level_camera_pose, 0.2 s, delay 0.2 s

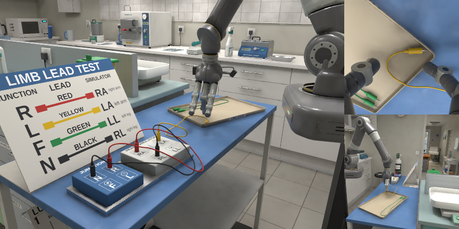R 144 336 1081, 0 100 3, -34 3 -94, 69, tips 0 -47 174, 30 125 157, 0 45 176, -30 122 159. Base. Camera 409, 0 33 94, 100 -1 0
R536584520500600503466503406069t500500500i500500500m500500500r500500500 B500500500

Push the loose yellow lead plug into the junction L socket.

R536584520500600503490503401070r500503497
